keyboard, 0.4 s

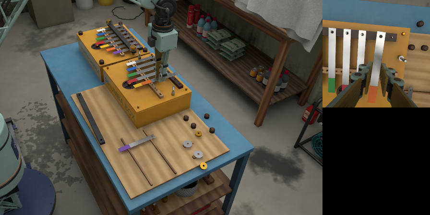R 25 879 1164, -1 100 -1, 47 -1 -88, 20. Base. Camera 1072, 2 68 73, 100 -3 0

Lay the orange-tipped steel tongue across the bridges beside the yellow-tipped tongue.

> f19 w5 q2 x8
